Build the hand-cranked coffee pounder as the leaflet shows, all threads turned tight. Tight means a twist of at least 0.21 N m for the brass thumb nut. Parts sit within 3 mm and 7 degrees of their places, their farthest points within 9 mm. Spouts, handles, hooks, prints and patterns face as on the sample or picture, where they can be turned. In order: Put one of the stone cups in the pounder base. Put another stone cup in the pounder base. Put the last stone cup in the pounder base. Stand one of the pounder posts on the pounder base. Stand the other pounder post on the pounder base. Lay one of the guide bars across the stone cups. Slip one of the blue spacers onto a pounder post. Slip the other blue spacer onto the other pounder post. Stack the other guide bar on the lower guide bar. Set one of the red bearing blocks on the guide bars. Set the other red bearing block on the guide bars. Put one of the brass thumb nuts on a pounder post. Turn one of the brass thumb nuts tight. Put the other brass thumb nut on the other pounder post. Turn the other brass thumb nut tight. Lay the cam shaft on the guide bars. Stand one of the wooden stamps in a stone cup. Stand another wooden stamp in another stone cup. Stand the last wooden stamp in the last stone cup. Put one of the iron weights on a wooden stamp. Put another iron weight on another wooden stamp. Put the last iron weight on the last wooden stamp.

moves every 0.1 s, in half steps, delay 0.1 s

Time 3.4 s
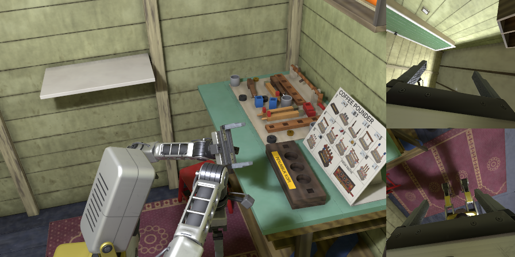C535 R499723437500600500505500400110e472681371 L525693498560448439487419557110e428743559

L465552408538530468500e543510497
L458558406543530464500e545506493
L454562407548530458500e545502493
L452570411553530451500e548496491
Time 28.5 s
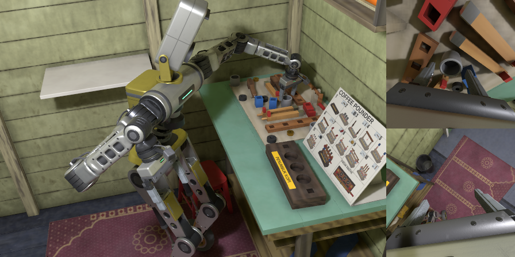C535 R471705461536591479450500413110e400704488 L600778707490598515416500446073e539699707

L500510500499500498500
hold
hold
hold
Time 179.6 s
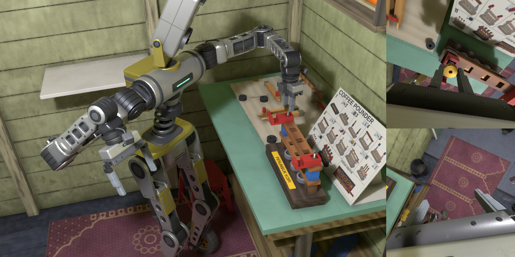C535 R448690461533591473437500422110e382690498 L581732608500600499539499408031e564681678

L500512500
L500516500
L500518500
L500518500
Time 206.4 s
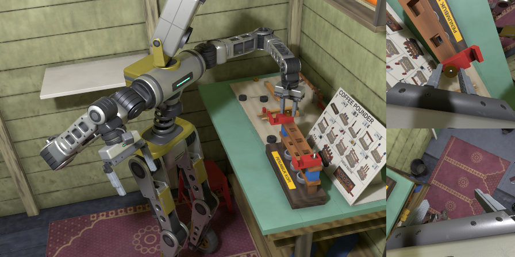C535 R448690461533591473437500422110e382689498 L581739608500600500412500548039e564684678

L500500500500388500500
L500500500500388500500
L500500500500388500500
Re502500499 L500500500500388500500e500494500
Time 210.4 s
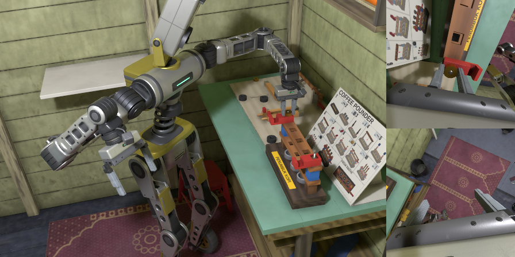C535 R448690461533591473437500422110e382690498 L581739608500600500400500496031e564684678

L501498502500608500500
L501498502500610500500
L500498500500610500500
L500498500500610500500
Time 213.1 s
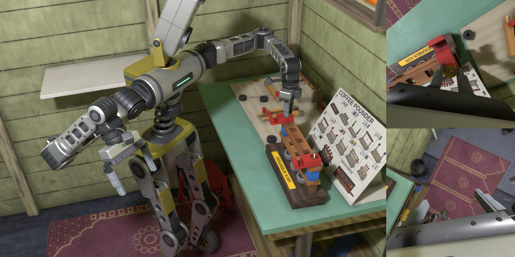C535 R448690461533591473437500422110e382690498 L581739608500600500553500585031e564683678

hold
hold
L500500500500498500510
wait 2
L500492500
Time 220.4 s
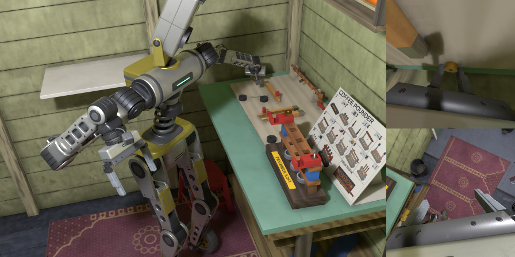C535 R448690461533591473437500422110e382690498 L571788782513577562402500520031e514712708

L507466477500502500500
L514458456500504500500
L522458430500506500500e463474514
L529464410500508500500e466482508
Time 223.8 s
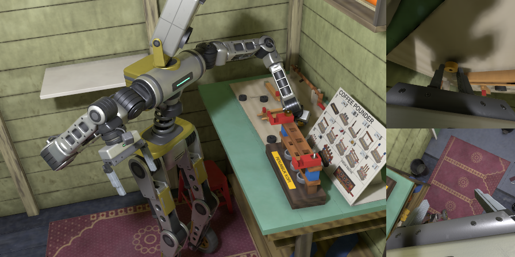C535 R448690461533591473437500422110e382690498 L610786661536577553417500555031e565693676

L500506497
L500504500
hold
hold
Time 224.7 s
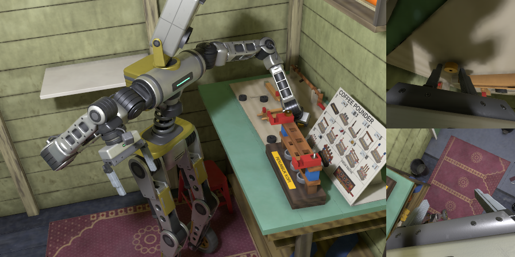C535 R448690461533591473437500422110e382690498 L610788661535577553417500555041e565694675

L500484500
L500472500497500502500
L500462500491498505500
L500462500480492507508
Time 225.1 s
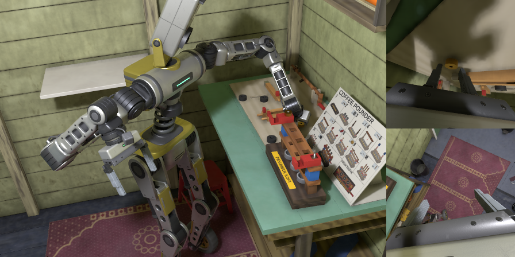C535 R448690461533591473437500422110e382690498 L610785661535578553417500555041e564692677

L499470498468486514500
L497478500460484521500
L498484497456482521500
L498486497454482523500
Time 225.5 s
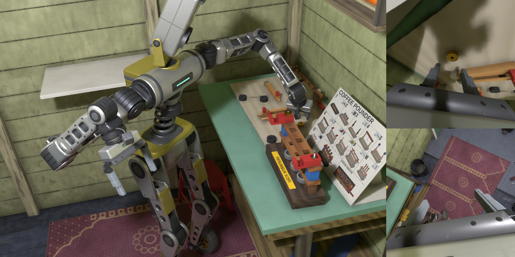C535 R448690461533591473437500422110e382690498 L609778661522590537412502548049e559688686

L498488497457482523500
L499488496463484518500
L499492496471490512500
L499498498483494508500
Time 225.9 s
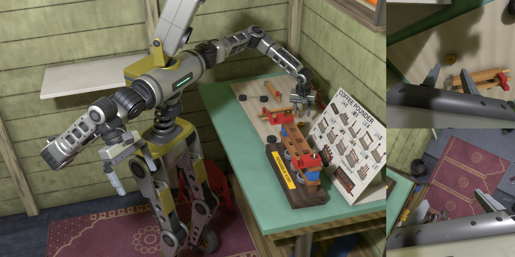C535 R448690461533591473437500422110e382690498 L609775660504600508406501535049e555686691

hold
L499504498498500501500
hold
L500502500
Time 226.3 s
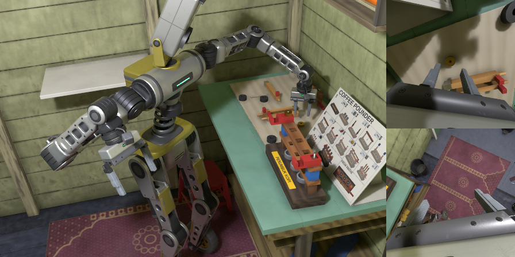C535 R448690461533591473437500422110e382690498 L609775660500600500405500532049e554686692

hold
hold
L500508500
L501516502500498500500
L501526502
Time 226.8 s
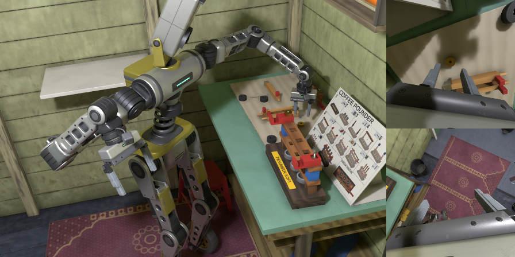C535 R448690461533591473437500422110e382690498 L609776660500600500405500532049e554686692

L500536500
L500540500
L502538499
L500534500
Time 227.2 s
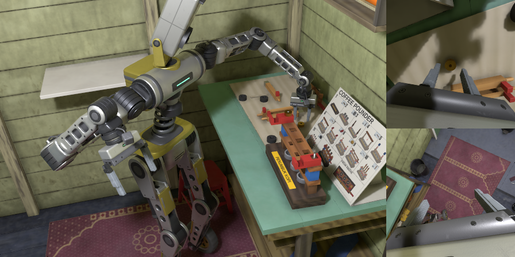C535 R448690461533591473437500422110e382690498 L609782660500600500405500532049e557688689

L500530500
L500520500e509500488
L500510500
hold
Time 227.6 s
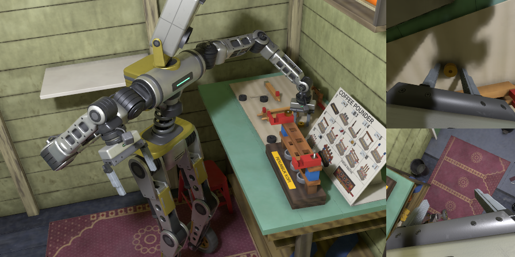C535 R448690461533591473437500422110e382690498 L609789660500600500405500532049e559690686

hold
L500500500500500500460
L500500500500500500460
L500500500500500500469
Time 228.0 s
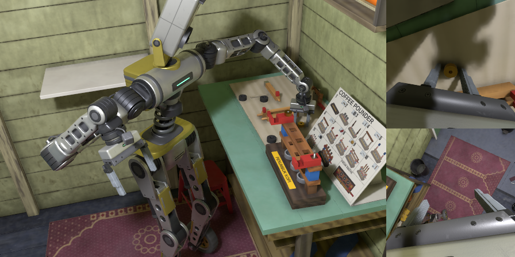C535 R448690461533591473437500422110e382690498 L609790660500600500405500532031e559690685

hold
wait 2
L500488500
L499474496500498500500
L498452481500492500500
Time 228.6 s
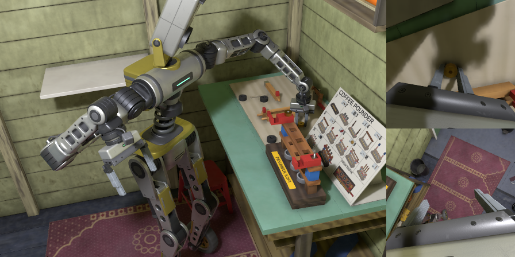C535 R448690461533591473437500422110e382690498 L609789660500600500405500532030e559689686

L497432467500484500500
L492418448500474500500
L490410432500468500500
L490406425500464500500
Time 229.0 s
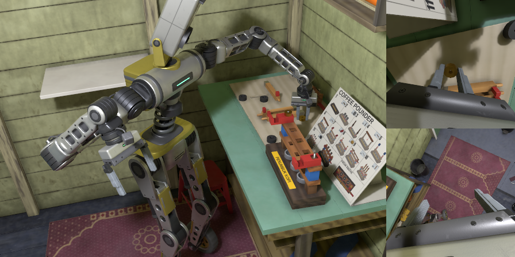C535 R448690461533591473437500422110e382690498 L608775652500600500402500520030e556686689

L489408423500462500500
L489410420501462502500
L488412419501462502500
L487424414500460500500
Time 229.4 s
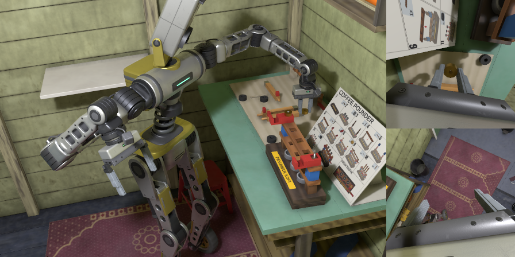C535 R448690461533591473437500422110e382690498 L606754635500600500400500492030e558683687

L487440411500458500500e529476452
L486462407498454501500
L487480401498452501500
L486494400500452500500
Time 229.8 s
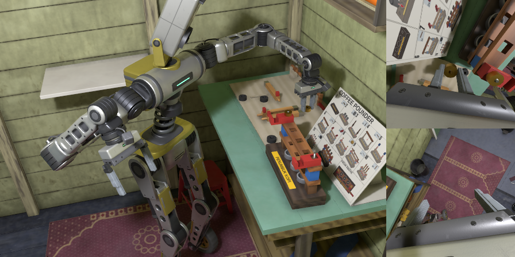C535 R448690461533591473437500422110e382690498 L603741616500600500408500461030e565679677

L486498400500452500500
L485500398499452498500
L485500398499452498500
L485496398500450500500
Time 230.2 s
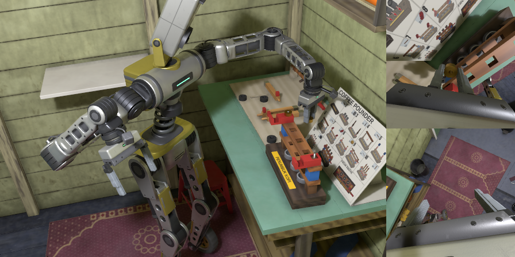C535 R448690461533591473437500422110e382690498 L599740593500600500428500430030e572678659

L485490398500450500500e510488404
L485480398499452498500
L485468398499452498500
L486460400500450500500
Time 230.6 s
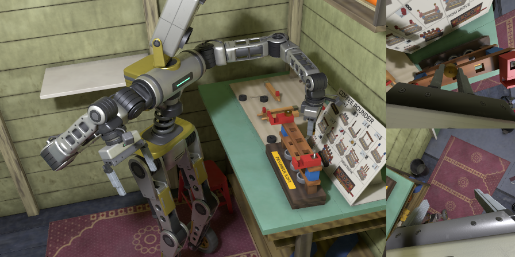C535 R448690461533591473437500422110e382690498 L596738571500600500459500409030e574676639

L486456400500452500500
L485458403499454498500
L486464410499458498500
L490480432499466498500
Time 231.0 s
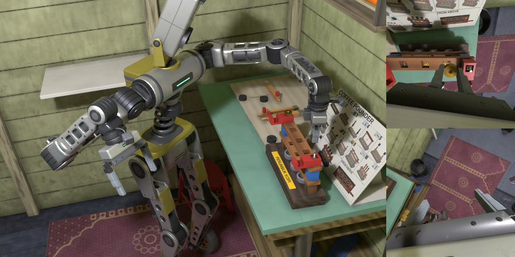C535 R448690461533591473437500422110e382690498 L592729548500600500494500400030e569673616

L493500452500476500500
L499520476500488500500
L501528492
L500524500
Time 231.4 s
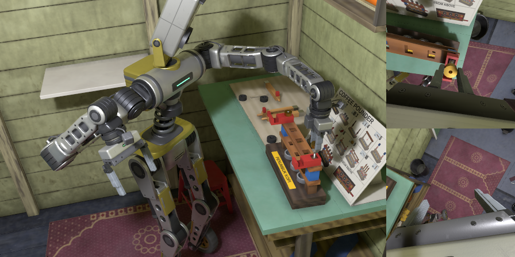C535 R448690461533591473437500422110e382690498 L591728537500600501513501401030e563674603

L500516500
L500508500
hold
hold
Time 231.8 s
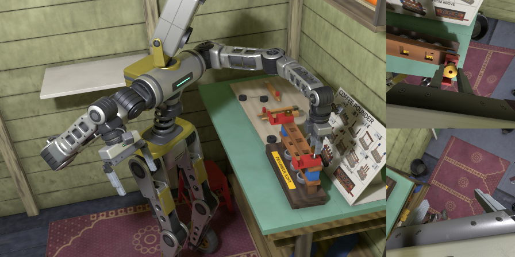C535 R448690461533591473437500422110e382690498 L591732537500600500513500401030e563676603

hold
L500502500
L500506500498498501500
L500512500
L500516500
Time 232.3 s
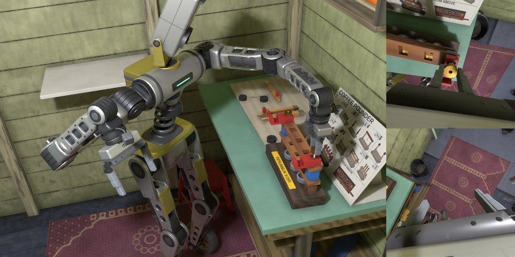C535 R448690461533591473437500422110e382690498 L591733537500600500514500401030e564676604

L500518500
L500516500
L500512500
L500508500
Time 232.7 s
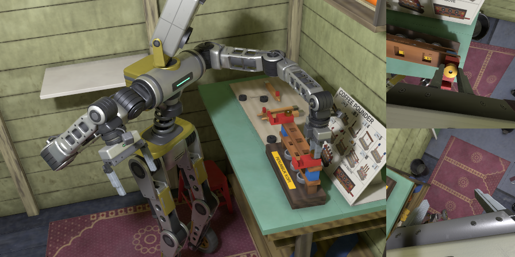C535 R448690461533591473437500422110e382690498 L591737537500600500514500401030e564678604

hold
hold
L500504500500548500500
L500504500500594500500
L500504500500608500500
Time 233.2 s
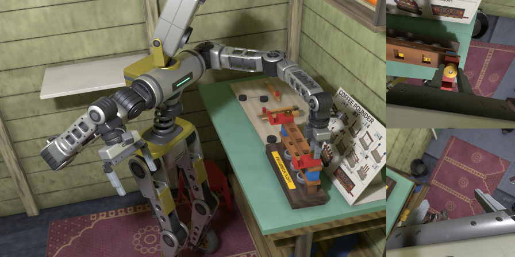C535 R448690461533591473437500422110e382690498 L591737537500600500500500400030e564678604

L498504501500610500500
L498504501500612500500
L500504500500612500500
L500504500500612500500
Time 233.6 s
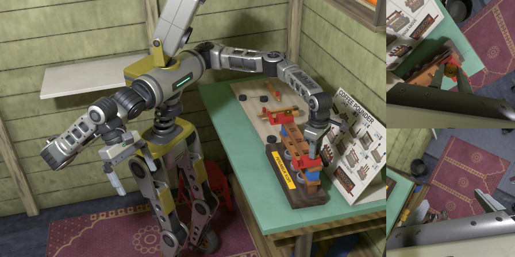C535 R448690461533591473437500422110e382690498 L590737537500600500426500432030e564679604

L500504500500612500500
L500504500500612500500
L500504500500612500500
L501504502500610500500
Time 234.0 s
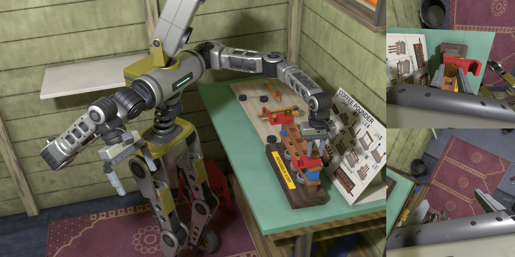C535 R448690461533591473437500422110e382690498 L590737537500600500400500499030e564680604

L501504502500610500500
L501504502502612499500
L500504500502612499500
L500504500500612500500
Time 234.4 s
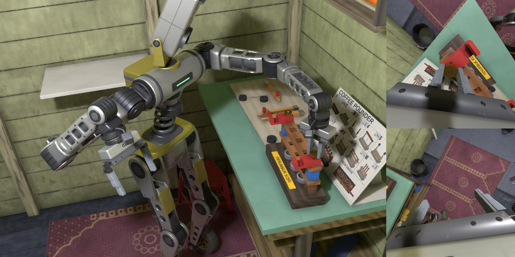C535 R448690461533591473437500422110e382690498 L590737537500600500440500580030e564680604

L500504500500612500500
L501504502502612499500
L501504502502612499500
L500504500502612499500
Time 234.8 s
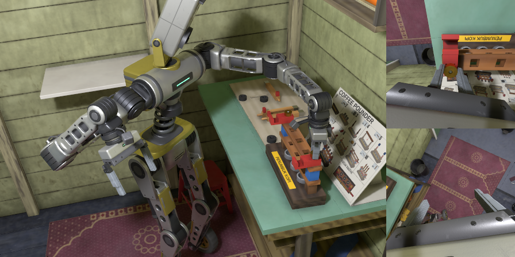C535 R448690461533591473437500422110e382690498 L590737537500600500510500600030e564681604

L500504500503604500500
L500504500503564500500
L500504500500524500500
hold
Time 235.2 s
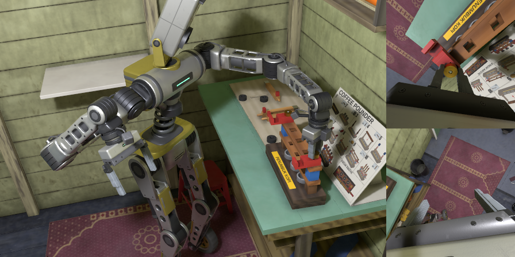C535 R448690461533591473437500422110e382690498 L590738537500600500576500565030e564681604

hold
L500500500
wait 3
L500500500500500500510
L500500500500500500508
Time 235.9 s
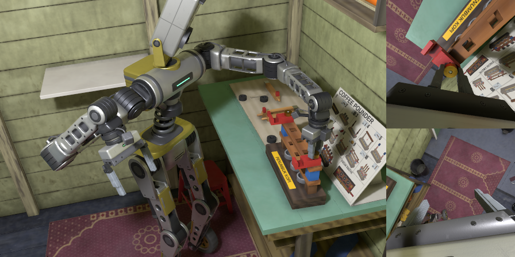C535 R448690461533591473437500422110e382690498 L590738537500600499579500561030e564681604

L500500500500496500500
L500502500500462500500
L500504500500420500500
L500502500500398500500
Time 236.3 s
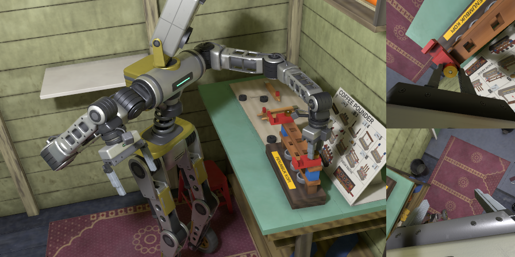C535 R448690461533591473437500422110e382690498 L590738537500600499571500570038e564681604

L500500500500394500500
L500498500500392500500
L500500500500392500500
L500500500500392500500
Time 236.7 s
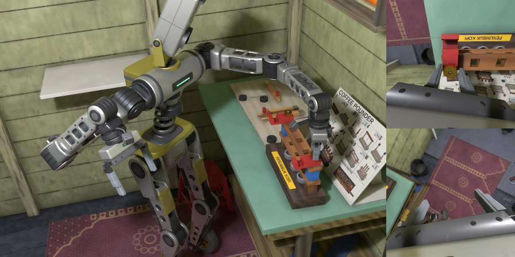C535 R448690461533591473437500422110e382690498 L590738537501600500500500600038e564681604

L500500500500392500500
L500498500498392501500
L500498500498392501500
L500500500500392500500
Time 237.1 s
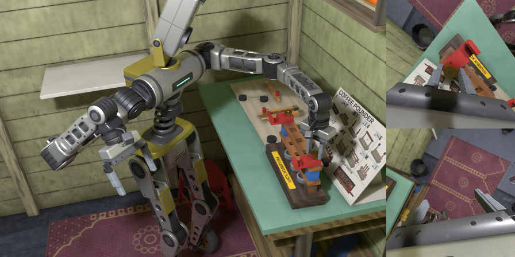C535 R448690461533591473437500422110e382690498 L590738537500600500427500568038e564681604

L500500500500392500500
L500500500500392500500
L500500500500392500500
L500500500500392500500
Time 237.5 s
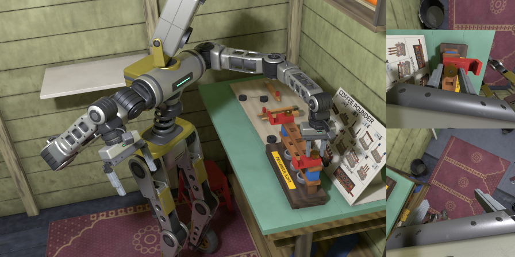C535 R448690461533591473437500422110e382690498 L590738537500600500400500492038e564681604

L500500500500392500500
L500500500500392500500
L500500500500392500500
L500500500500392500500
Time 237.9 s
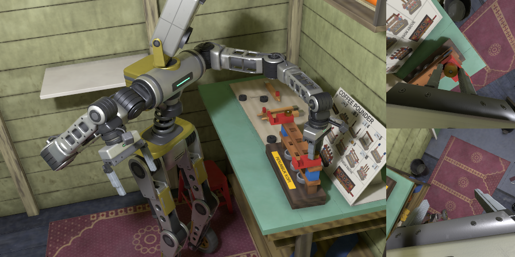C535 R448690461533591473437500422110e382690498 L590738537500600500438500422038e564681604

L500500500500392500500
L500498500500394500500
L500498500500396500490e499488498
L500500500500428500500
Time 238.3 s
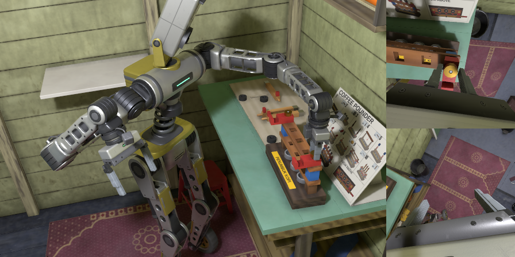C535 R448690461533591473437500422110e382690498 L590737537500600500515500401038e564680604

L500500500500474500500
L500500500500532500500
L500500500500582500496
L500500500500604500500
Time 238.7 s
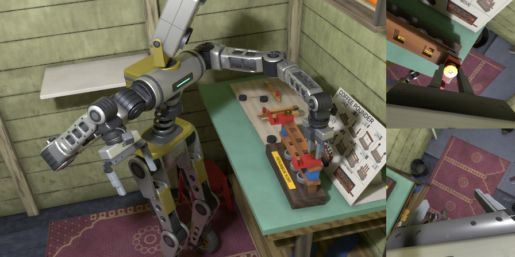C535 R448690461533591473437500422110e382690498 L590737537500600500542500409031e564679604

L500500500500608500500
L500500500500608500500
L500500500500608500500
L500500500500608500500
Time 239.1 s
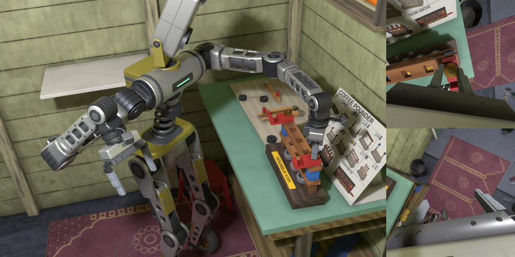C535 R448690461533591473437500422110e382690498 L590737537500600500457500410031e564680604

L500500500500608500500
L500500500500608500500
L500500500500608500500
L500500500500608500500
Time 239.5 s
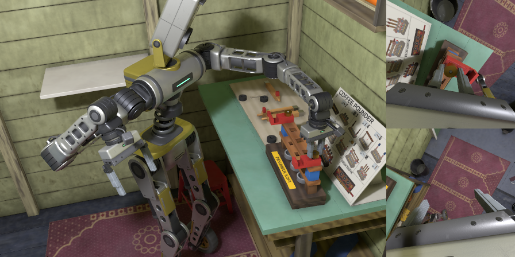C535 R448690461533591473437500422110e382690498 L590738537500600500405500470031e564680604

L500500500500608500500
L500500500500608500500
L500500500500610500500
L500500500502610499500
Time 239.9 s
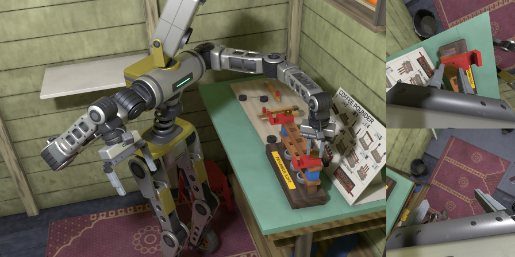C535 R448690461533591473437500422110e382690498 L590738537500600500413500550031e564681604

L500500500502608499500
L500500500500608500500
L500500500501608502500
L500500500501608502500
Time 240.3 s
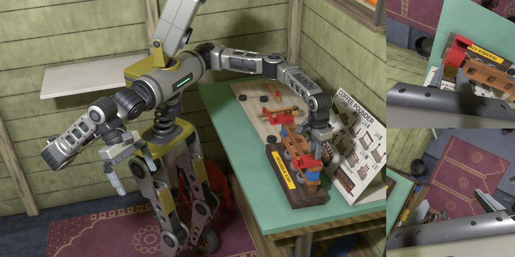C535 R448690461533591473437500422110e382690498 L590738537500600500478500598031e564681604

L500500500500608500500
L500500500500608500500
L500500500500606500500
L500500500500572500500
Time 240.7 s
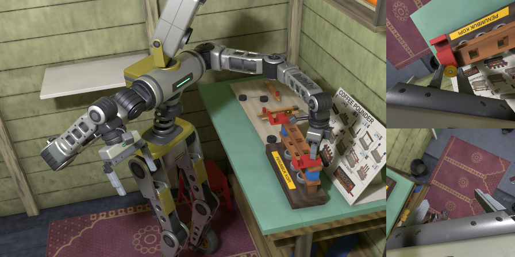C535 R448690461533591473437500422110e382690498 L590738537500600500556500583031e564682604

L500500500500528500500
hold
hold
L500500500500500500510
